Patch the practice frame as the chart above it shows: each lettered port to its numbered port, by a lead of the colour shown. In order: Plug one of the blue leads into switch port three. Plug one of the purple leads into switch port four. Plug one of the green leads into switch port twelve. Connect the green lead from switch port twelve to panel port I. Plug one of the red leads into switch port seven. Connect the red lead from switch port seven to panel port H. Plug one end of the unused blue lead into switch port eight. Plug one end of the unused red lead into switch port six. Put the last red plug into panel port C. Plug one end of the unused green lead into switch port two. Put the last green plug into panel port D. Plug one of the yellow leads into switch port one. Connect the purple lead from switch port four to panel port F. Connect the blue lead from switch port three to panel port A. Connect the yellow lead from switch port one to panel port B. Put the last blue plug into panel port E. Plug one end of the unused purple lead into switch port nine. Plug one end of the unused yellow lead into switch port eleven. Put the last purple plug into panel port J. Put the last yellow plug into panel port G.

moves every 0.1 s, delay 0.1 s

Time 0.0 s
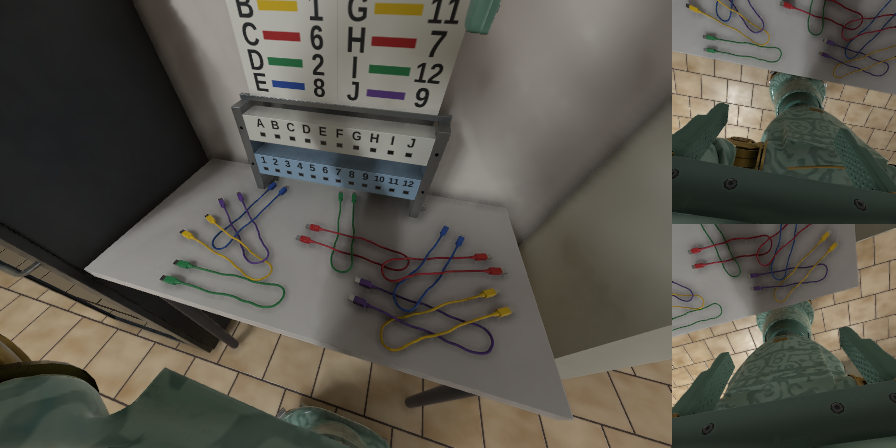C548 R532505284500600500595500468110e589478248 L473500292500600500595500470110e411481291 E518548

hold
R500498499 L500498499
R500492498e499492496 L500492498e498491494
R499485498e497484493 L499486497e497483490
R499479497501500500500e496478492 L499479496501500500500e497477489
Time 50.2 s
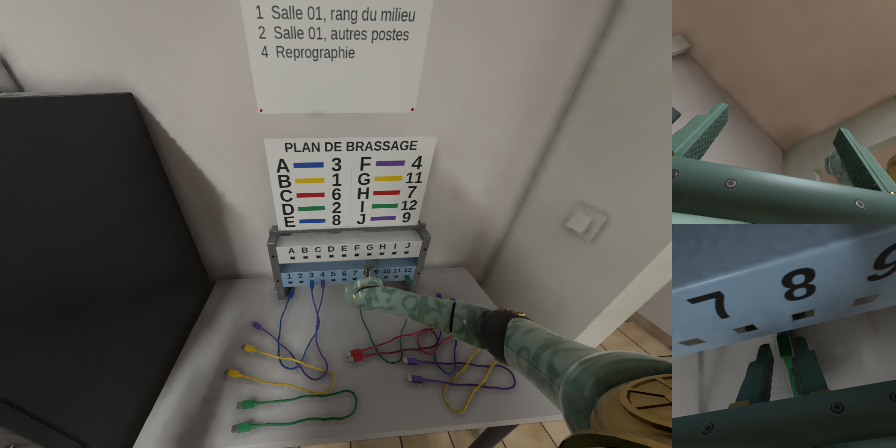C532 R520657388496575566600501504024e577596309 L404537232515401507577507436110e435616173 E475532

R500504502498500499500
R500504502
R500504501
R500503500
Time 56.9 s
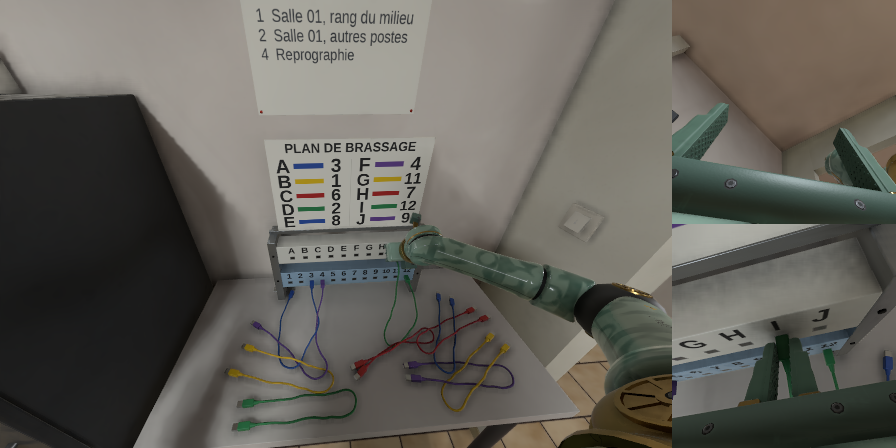C532 R547614388496572570600500506013e607574305 L404537232515401507577507436110e435616174 E475532

R500500514
R500500515
R500500515
hold
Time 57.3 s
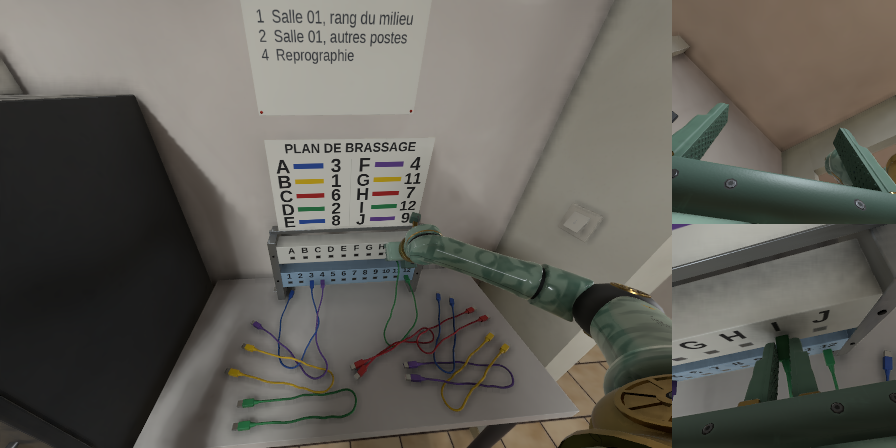C532 R547614388496572570600500506013e606574306 L404537233515401507577508436110e435616175 E475532

hold
R500500507
R501500500
R500500499
hold
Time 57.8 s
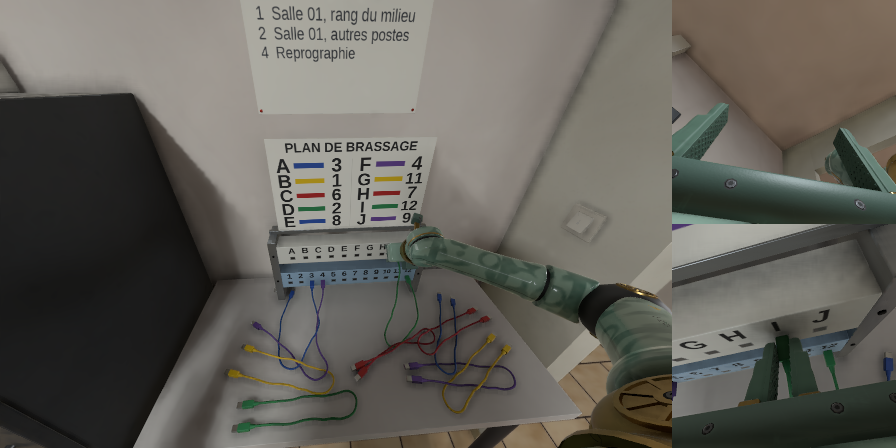C532 R548614386496570571600500506013e608574303 L404537232515401507577507436110e435616173 E475532

hold
hold
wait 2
R500500499
R501499498
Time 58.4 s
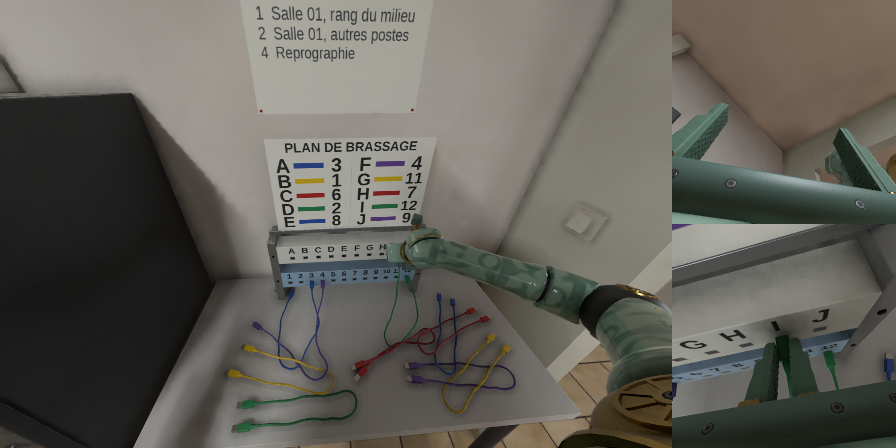C532 R548614387496570572600500506013e608574303 L404537232515401507577507436110e435616173 E475532

hold
hold
hold
R500500499500500500511
R500498499
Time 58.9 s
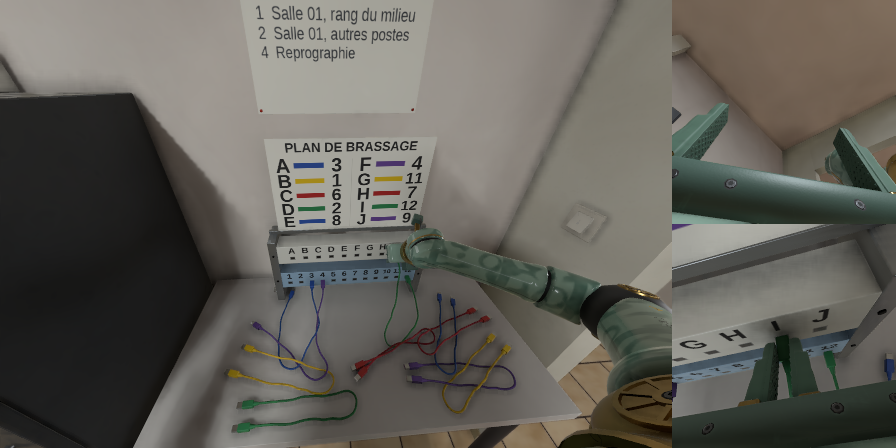C532 R548614386495569572600501506014e608574303 L404537232515401507577507436110e435616173 E475532

R500490494499497500500
R498480489498494499500
R491470483496485499500
R483466478494476498500
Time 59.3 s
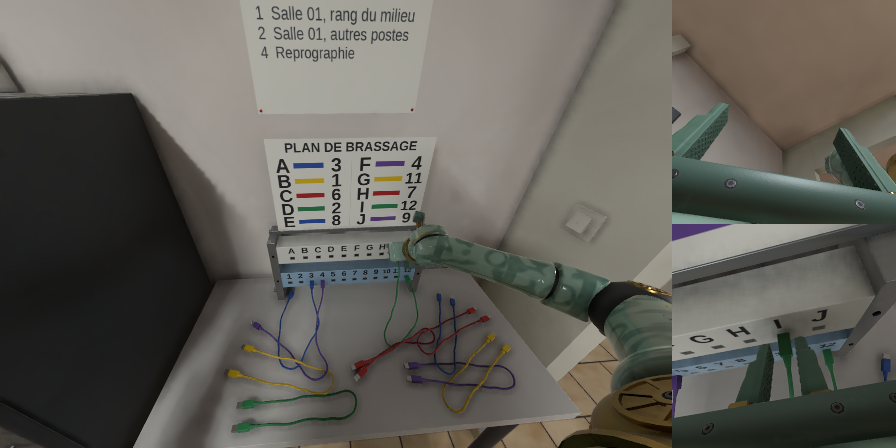C532 R547609383491571570599500512024e611568302 L404537232515401507577507436110e435616173 E475532

R474475472493470498500
R468490467493468497500
R470508464493467496500
R475523462493466495500
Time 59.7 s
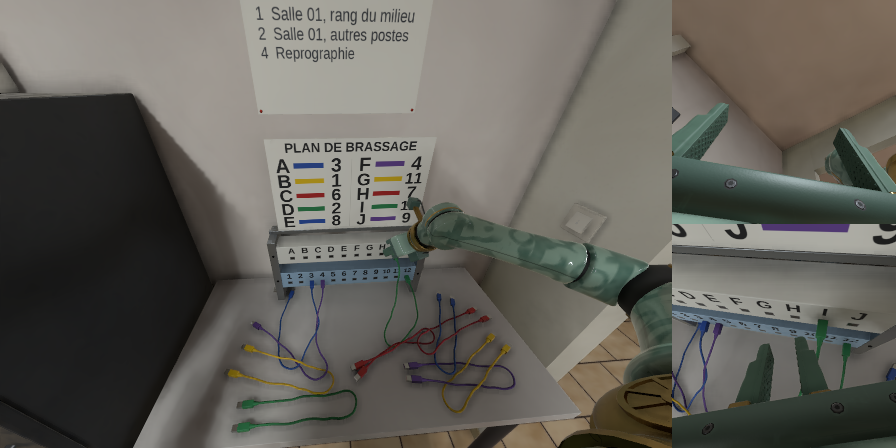C532 R536601371467578554585499553024e614562302 L404537232515401507577507436110e435616173 E475532

R480532462494466495500
R483536464494467494500
R486538466495467493500
R487539466496467493500
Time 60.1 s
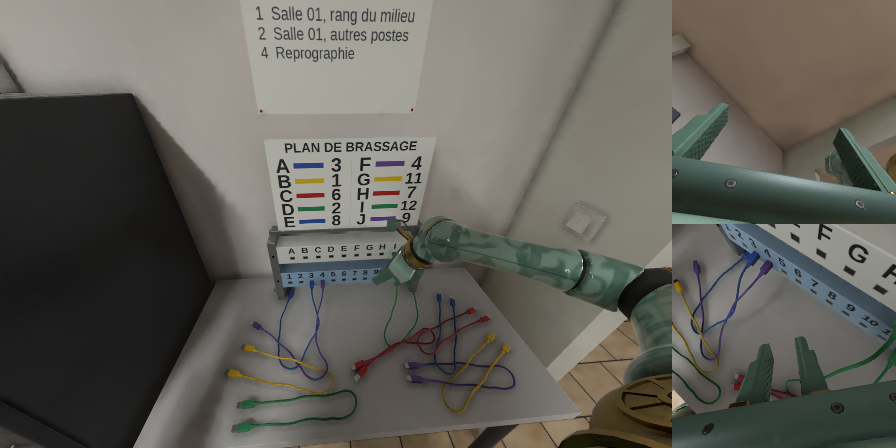C532 R527614356454585527550500586024e613566302 L404537232515401507577507436110e435616173 E475532

R489540467497467492500
R490540468499467492500
R490540469500467492500
R491541470500468492500
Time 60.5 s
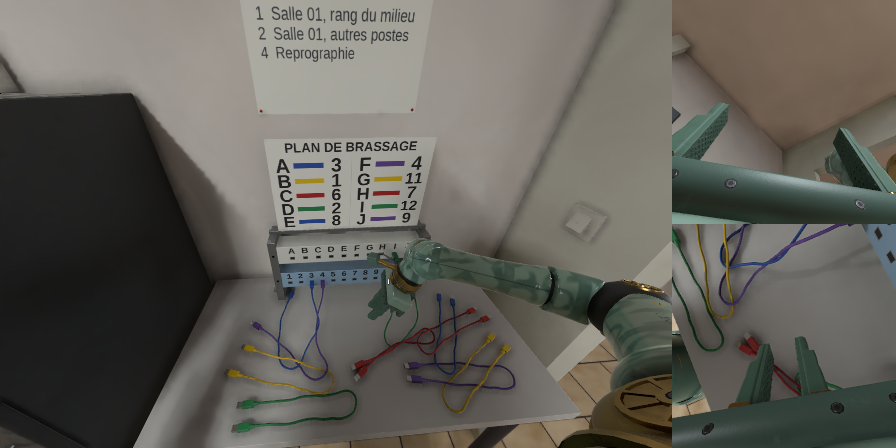C532 R522631342457590502504500600024e606575304 L404537232515401507577507436110e435616173 E475532

R492541472501471493500
R493538476502475494500
R496531484501484496500
R498521491500493498500
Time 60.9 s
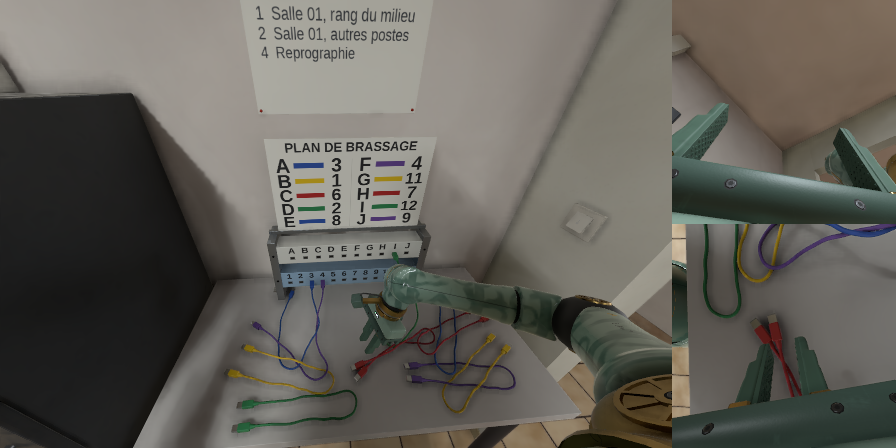C532 R519647332467594489467500594024e600583305 L404537232515401507577507436110e435616173 E475532

R500511496
hold
R500500500501500500500
hold
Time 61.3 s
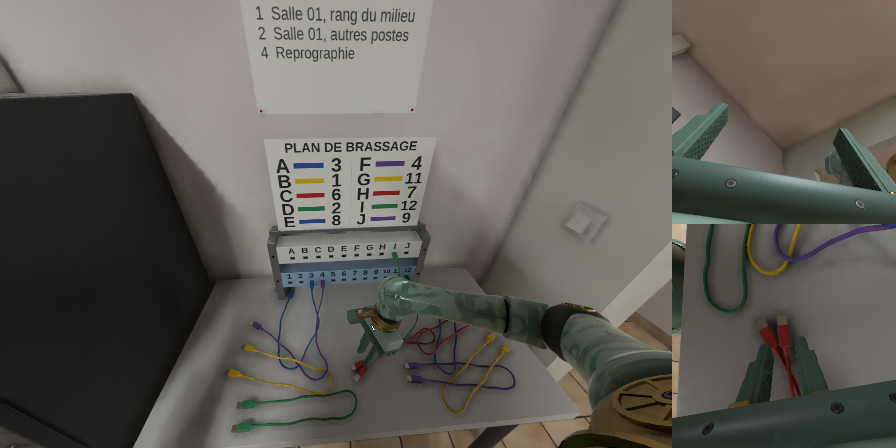C532 R519653330470594487461501592024e598586304 L404537232515401507577507436110e435616173 E475532

R500499500500500500500
hold
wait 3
R500500501
hold
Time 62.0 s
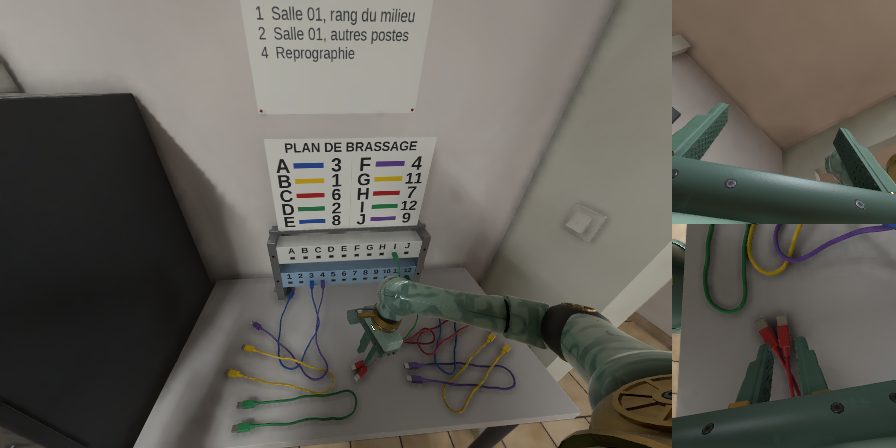C532 R519653330470594487461500592024e598586304 L404537232515401507577507436110e435616173 E475532

hold
hold
R499500499500499500476
R498501497
R497502496500498500500
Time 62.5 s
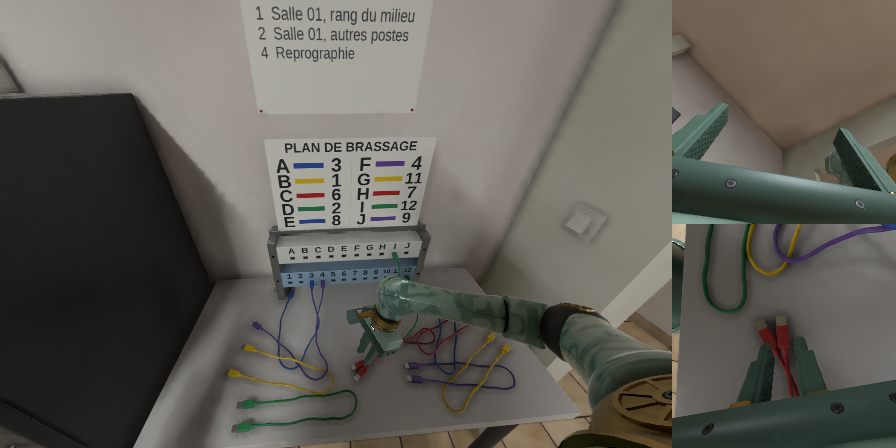C532 R518653330470594486460500592000e598586304 L404537232515401507577507436110e435616173 E475532

R497503496500498500500
R497503497500498500500
R497502496500497500500
R497502496
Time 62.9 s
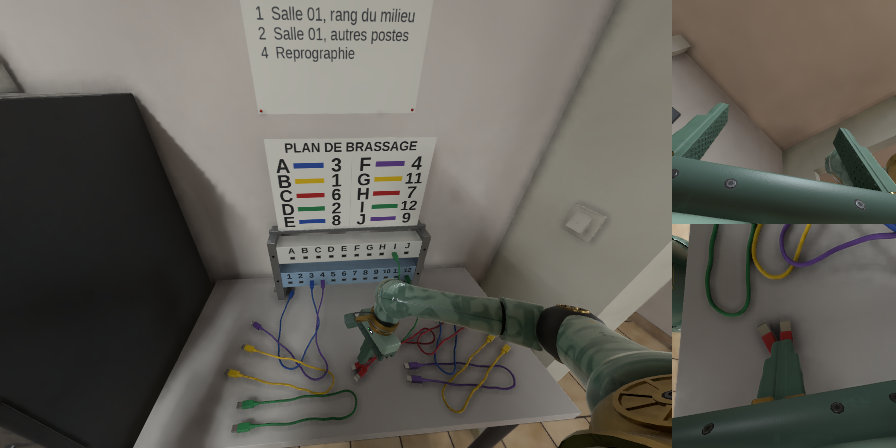C532 R517654328471594485457501590000e597587304 L404537232515401507577507436110e435616173 E475532

R497502496500498500500
R497503496500498500500
R498503496500497500500
R498503496500497500500
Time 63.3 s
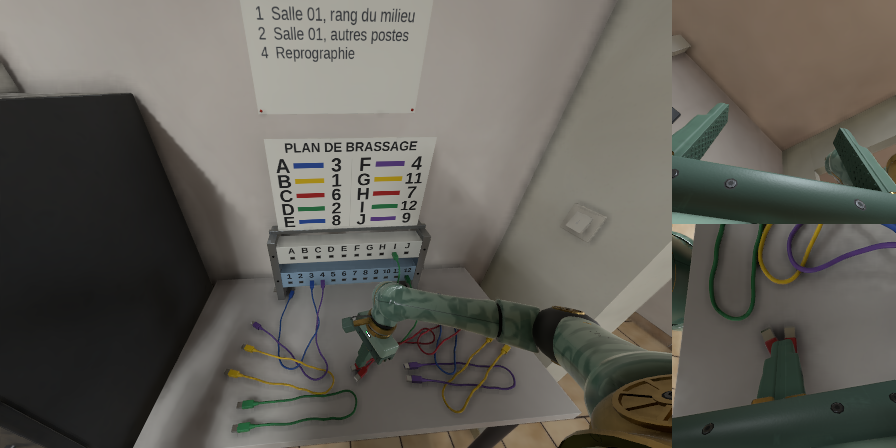C532 R516655326471594484453500589000e596589304 L404537232515401507577507436110e435616173 E475532

R497502496500498500500
R497503497500499500500
R499504498
R500504499
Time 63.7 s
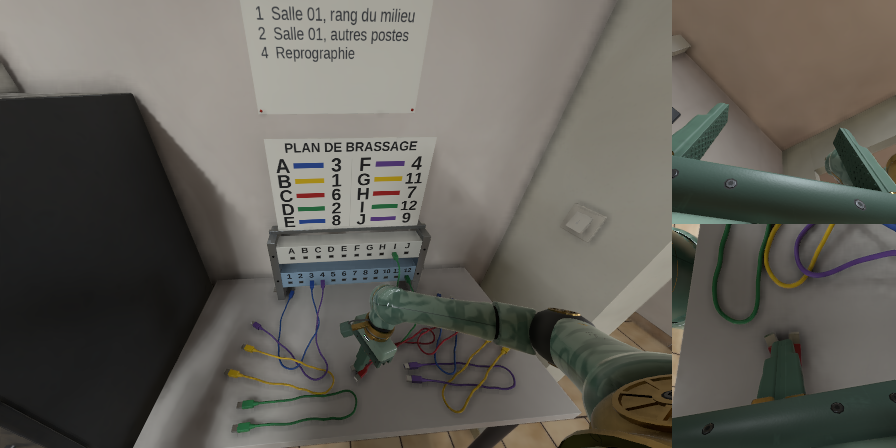C532 R515657325472594484452501587000e595590304 L404537232515401507577507436110e435616173 E475532

R500504500
R500504500
R500504500
R500500500
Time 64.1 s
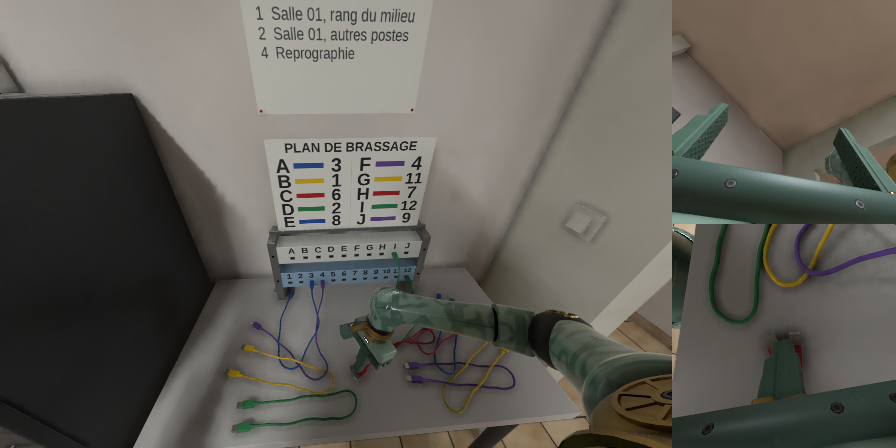C532 R515658325471594484452500588000e594590304 L404537232515401507577507436110e435616173 E475532

hold
hold
hold
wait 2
R501500500501499500538
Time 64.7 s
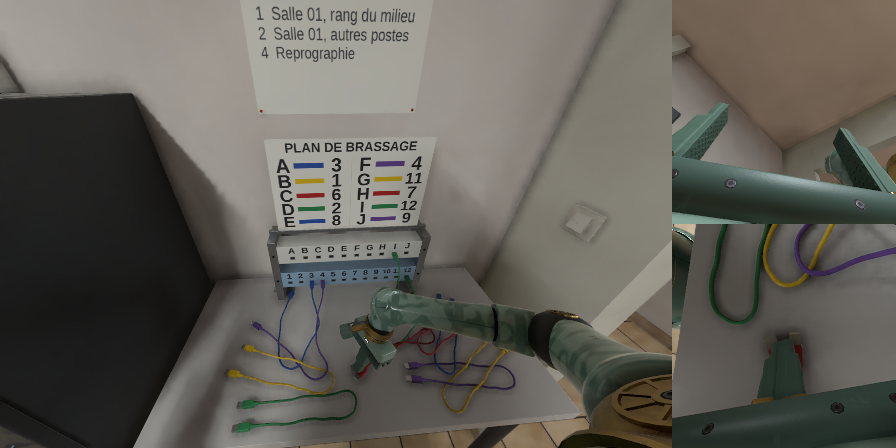C532 R515658325472594484452500588000e594590304 L404537232515401507577507436110e435616173 E475532

hold
hold
R500501499
hold
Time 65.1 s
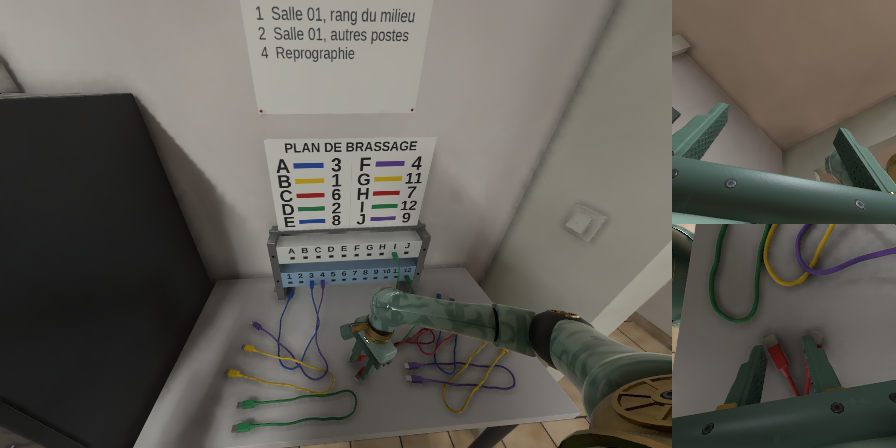C532 R515658325472595484451500587038e595590304 L404537232515401507577507436110e435616173 E475532

R499499499
R500496499
R501493501500500500516
R506492509
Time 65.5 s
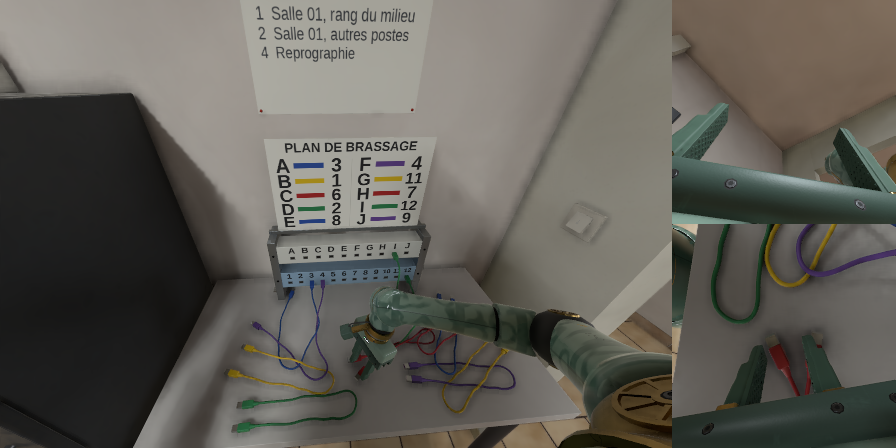C532 R515657325472595484451500587040e595589304 L404537232515401507577507436110e435616173 E475532

R510494515
R508497511
R503499504
hold
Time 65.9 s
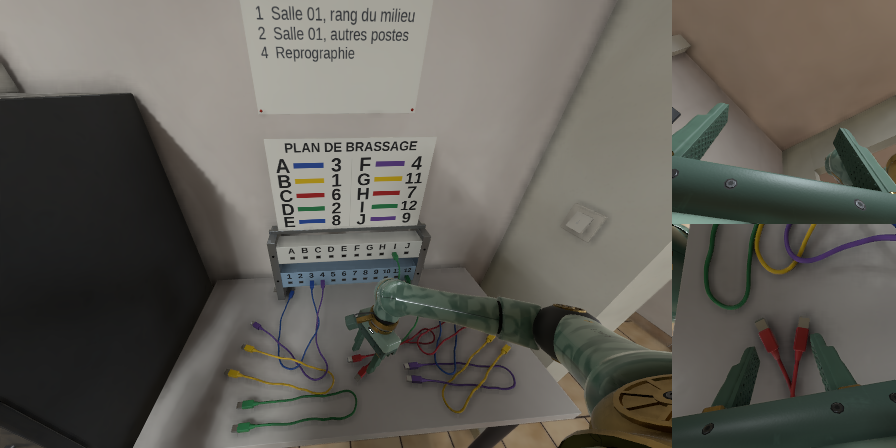C532 R518655329472595484451500587054e596587305 L404537232515401507577507436110e435616173 E475532

hold
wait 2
R500500501500503500500
R499500503500507500500
R499500504500512500500
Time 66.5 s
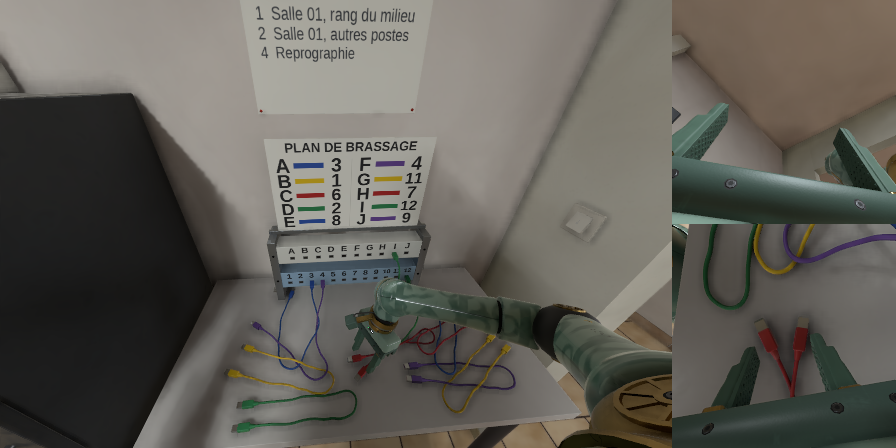C532 R518655330471595485454500589054e596588305 L404537232515401507577507436110e435616173 E475532

R498500505500515500500
R498499505500516500500
R498499505500515500500
R498500505500513500500
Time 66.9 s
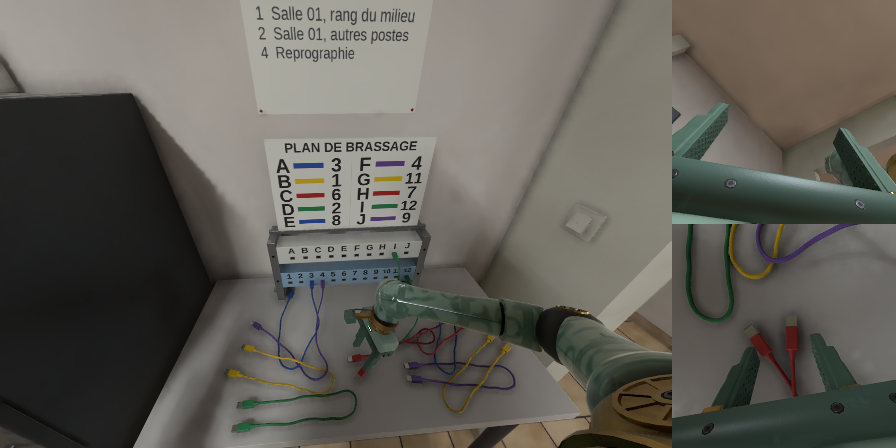C532 R517655332469595492474500596054e597588304 L404537232515401507577507436110e435616173 E475532

R499500504500509500500
R499500502500505501500
hold
R500500499500500500500
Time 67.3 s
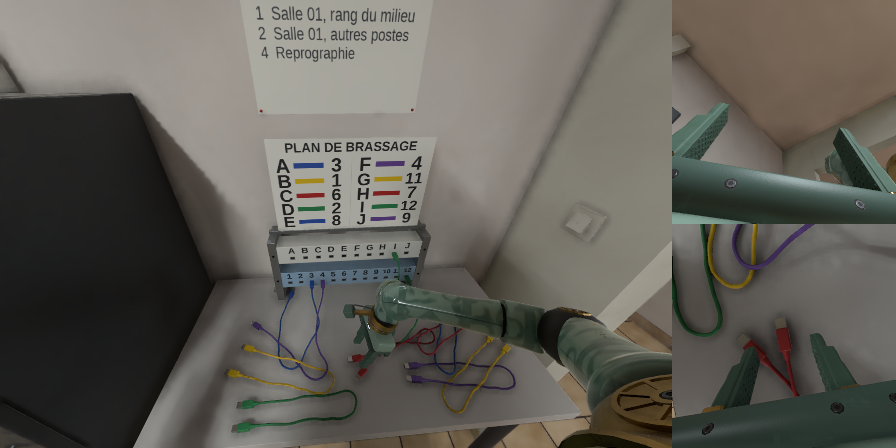C532 R516655333468594495485500599054e597588303 L404537232515401507577507436110e435616173 E475532

hold
R500500500500500500468
R499502500500501501500
R499504500500502502500
R499504500500502502500
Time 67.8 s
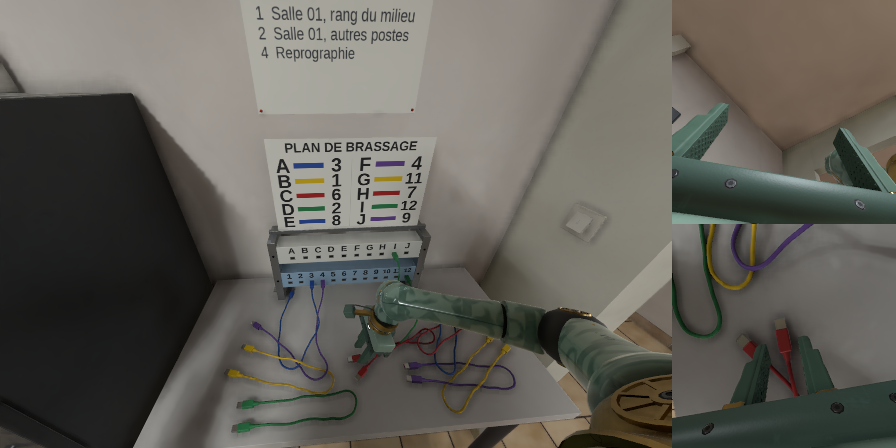C532 R516656333467594495486500599022e597588303 L404537232515401507577507436110e435616173 E475532

R498504500499502502500
R498505500499501502500
R498505500500501502500
R499505500500500502500
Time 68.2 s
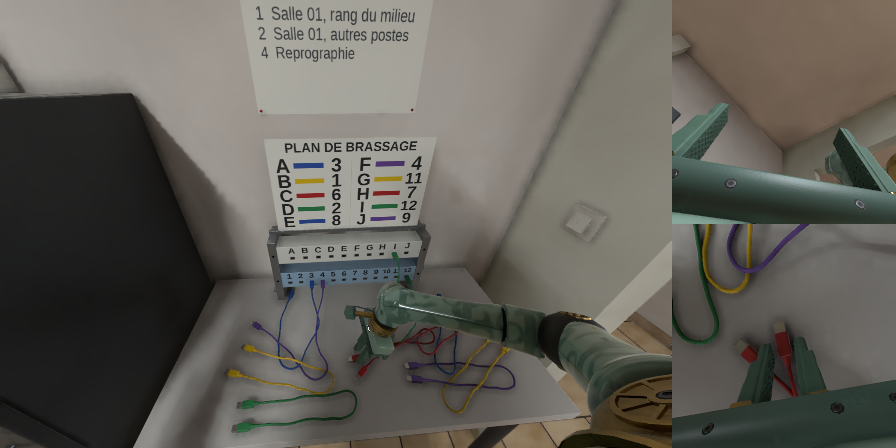C532 R515658333464593495488500599022e597589302 L404537232515401507577507436110e435616173 E475532

R498504500500500502500
R499504500500500502500
R499504499
R500503499
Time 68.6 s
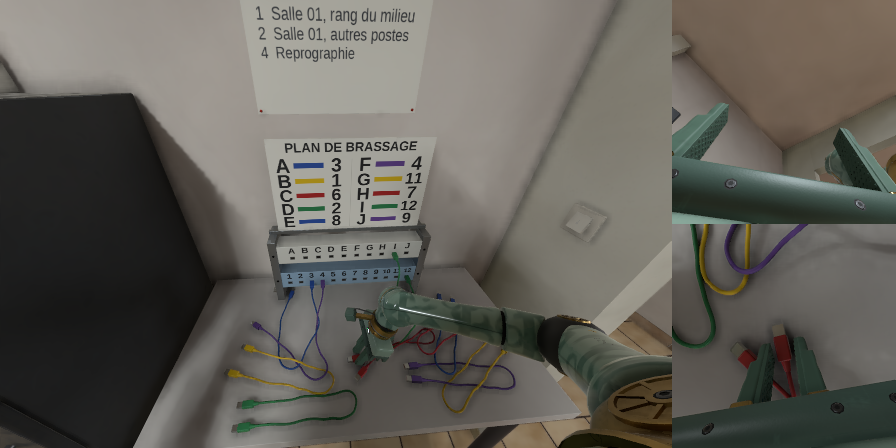C532 R515660333462592495488500599022e597590301 L404537232515401507577507436110e435616173 E475532

hold
hold
R500500500500500500478
hold
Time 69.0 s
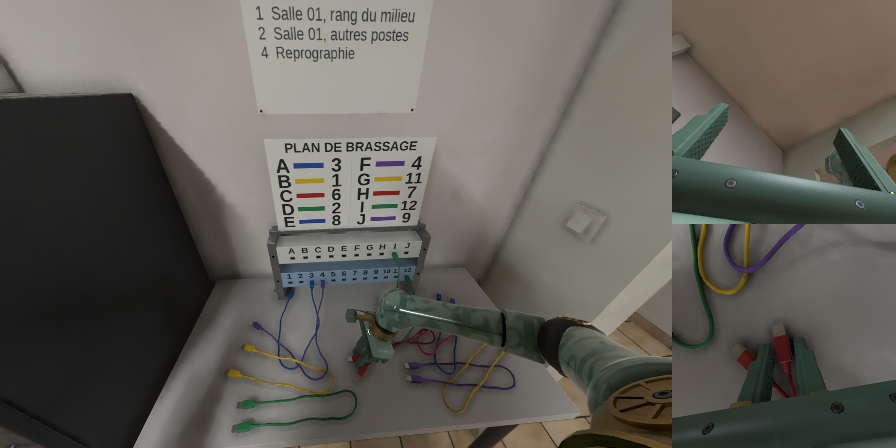C532 R515661333461592495488500599020e597591301 L404537232515401507577507436110e435616173 E475532

hold
hold
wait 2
R500491501500503500500
R500481502500507501500
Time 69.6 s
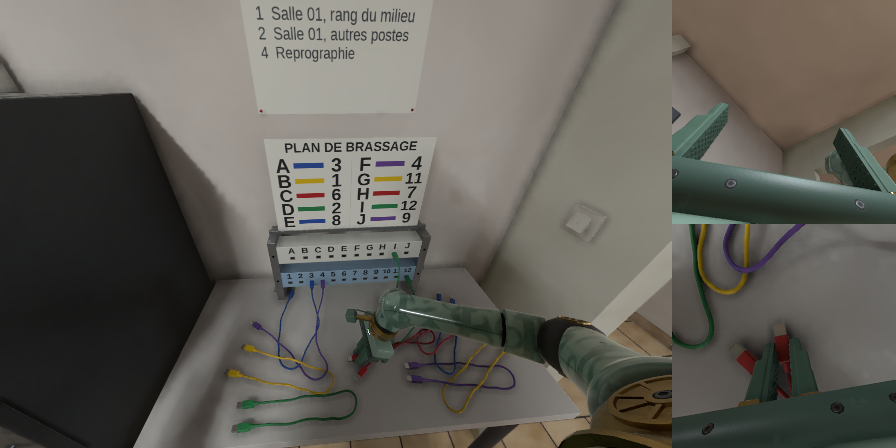C532 R515660333461592496490500600013e597590301 L404537232515401507577507436110e435616173 E475532

R500470508500515501500
R500464515500523502500
R499464523500528502500
R499468530500530502500
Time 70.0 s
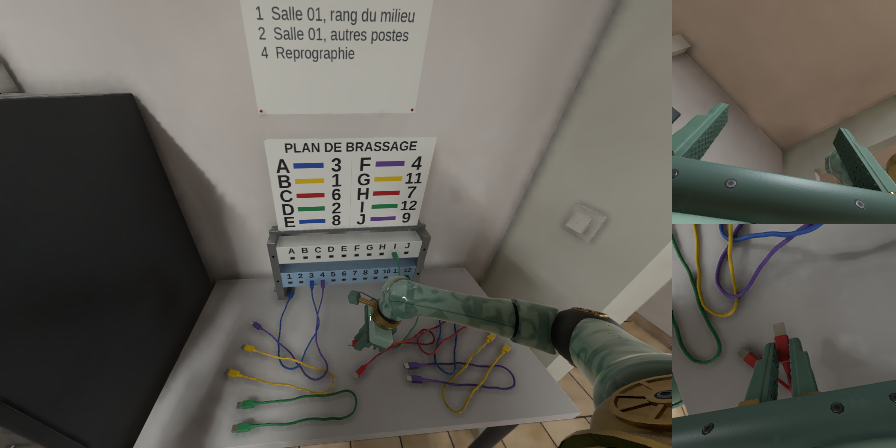C532 R515646340460591508520500598013e601585302 L404537232515401507577507436110e435616173 E475532

R499473536500531502500
R499477539501532502500
R499481540501532502500
R500483541501532501500
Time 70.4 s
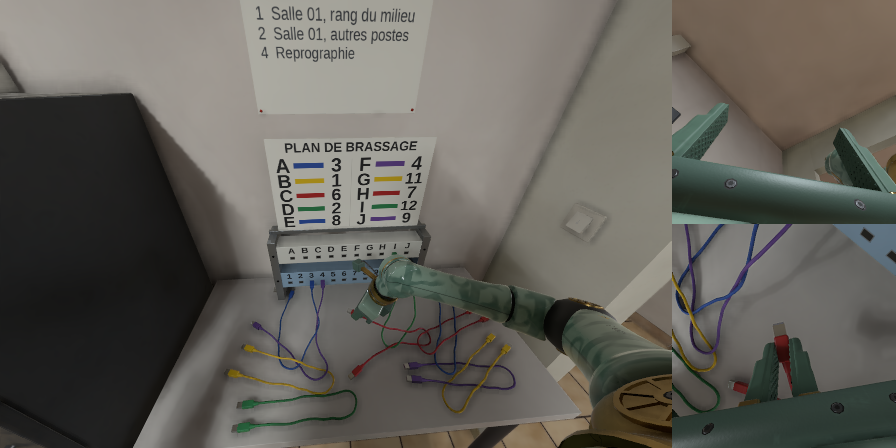C532 R514636356465590527562501578013e597584306 L404537232515401507577507436110e435616173 E475532

R500485543501532501500
R500488542502531501500
R503497534502531501500
R507507525502531501500
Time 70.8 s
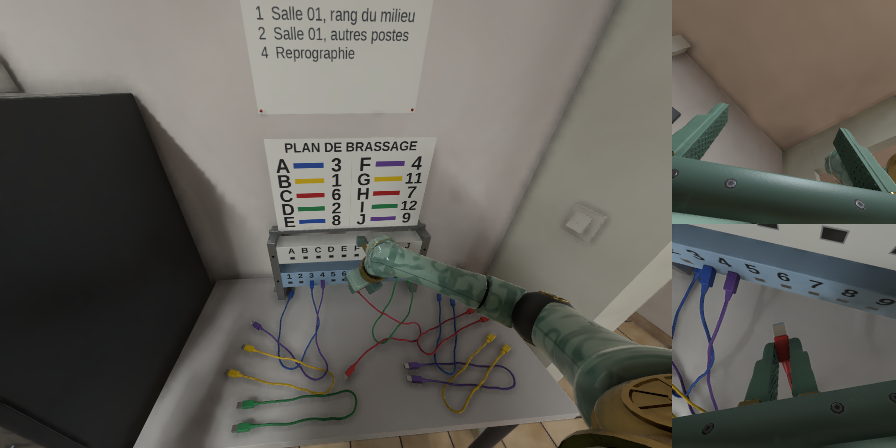C532 R515631371478589540588501548013e590586310 L404537232515401507577507436110e435616173 E475532

R507519513502529501500
R506527505502526500500
R503523505501517500500
R500513509501508500500
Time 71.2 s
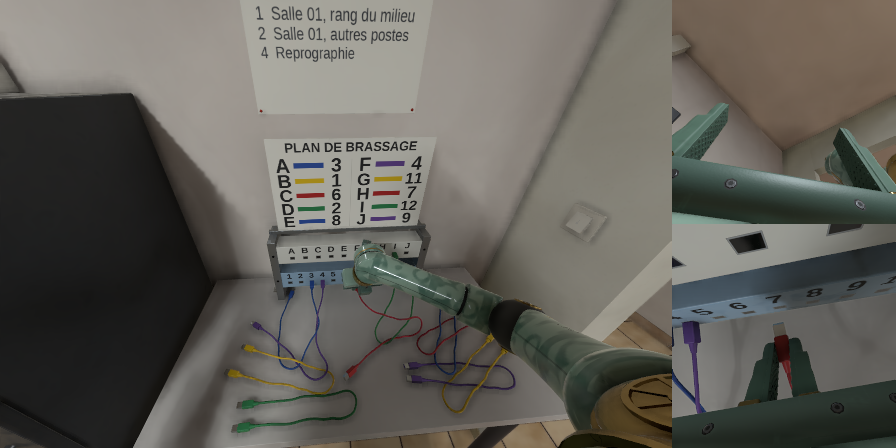C532 R518640377496588547600501508013e580592311 L404537232515401507577507436110e435616173 E475532

R499505507
hold
hold
hold
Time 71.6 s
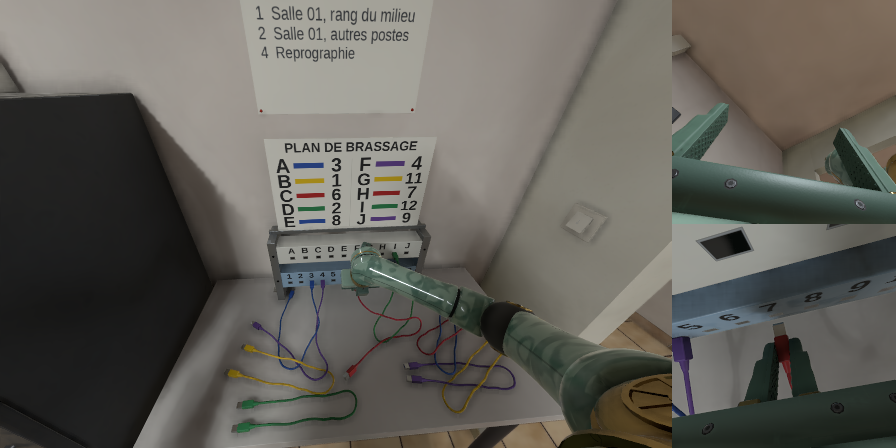C532 R517642379497588548600501506013e579593311 L404537232515401507577507436110e435616173 E475532

R500500500
R500499502
R500499503501500500500
R500499503
R500500503
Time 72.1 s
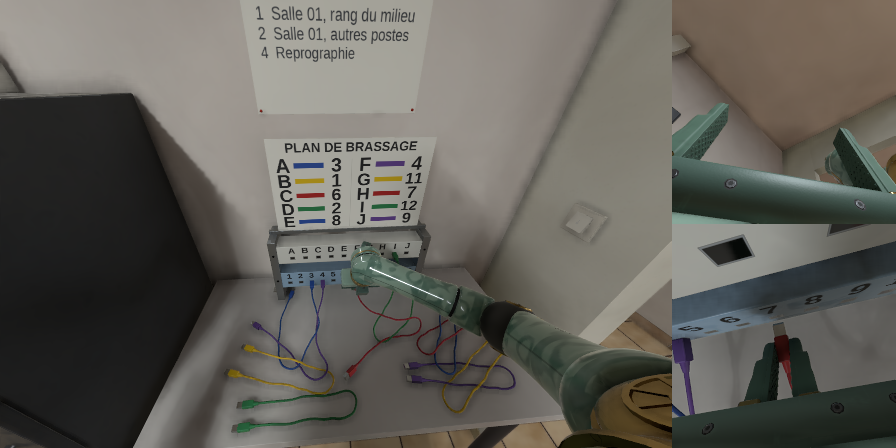C532 R517641380497587549600500506013e578593311 L404537232515401507577507436110e435616173 E475532

R500499504
R500499504
R499499504
R499500505
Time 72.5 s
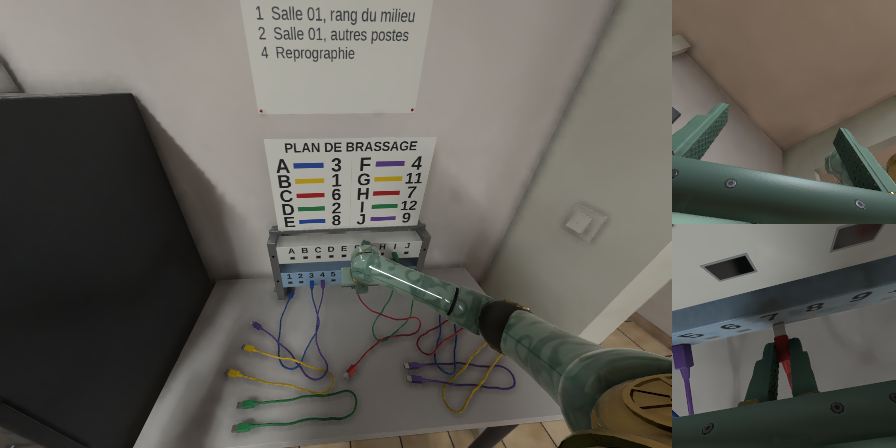C532 R517641381497587549600500506013e577593312 L404537232515401507577507436110e435616173 E475532

R500500505
R500499505
R500499506
R500499507
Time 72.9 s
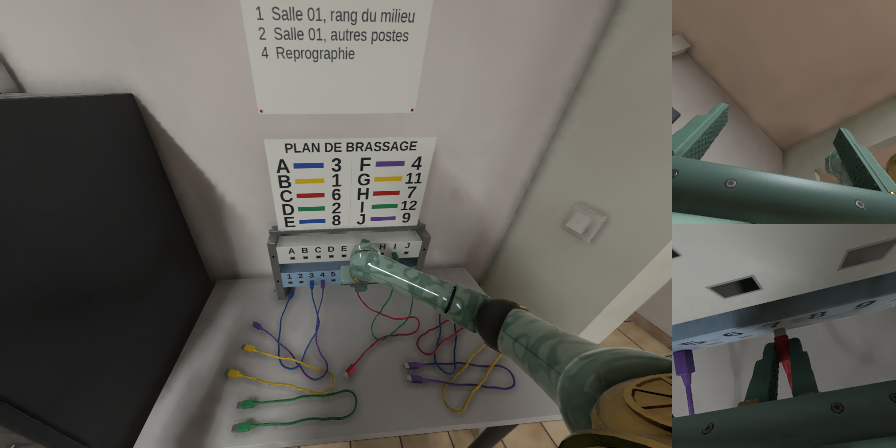C532 R517642383497588548600500506013e576592313 L404537232515401507577507436110e435616174 E475532

R500499508
R500499509
R500499509
R500500509
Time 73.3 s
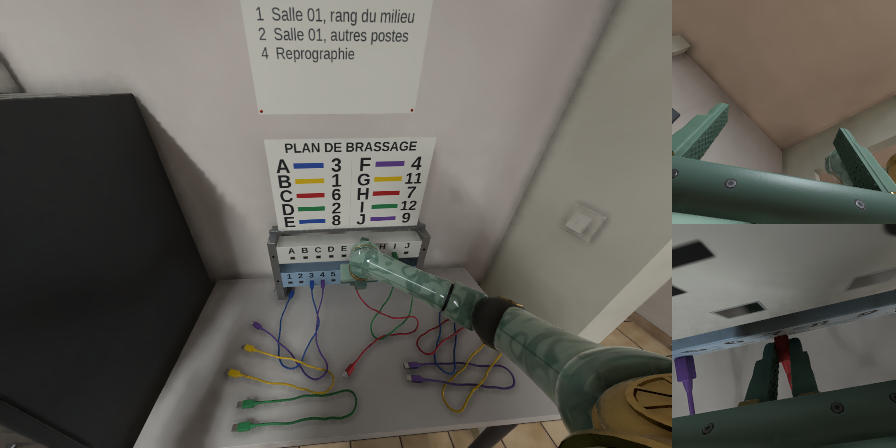C532 R517641385497588547600500506013e575592314 L404537232515401507577507436110e435616174 E475532

R500500510
R500500511
hold
hold
R501500505
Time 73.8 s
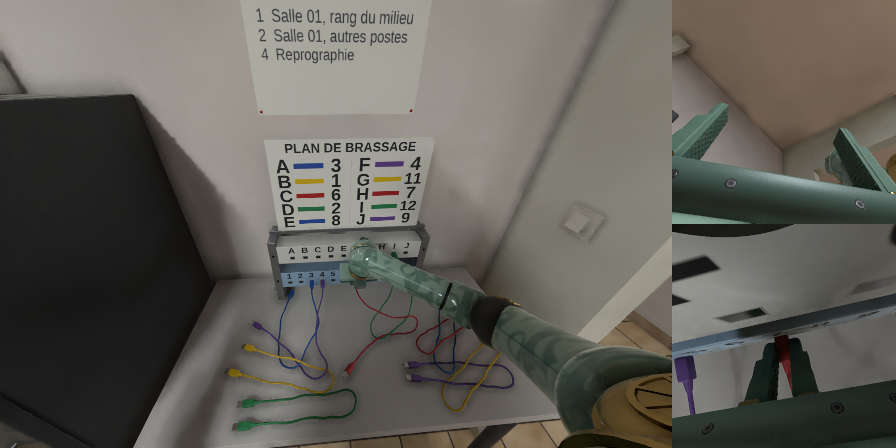C532 R517642386497588547600500506013e574592314 L404537232515401507577507436110e435616174 E475532

R501500500
R501500499
hold
hold
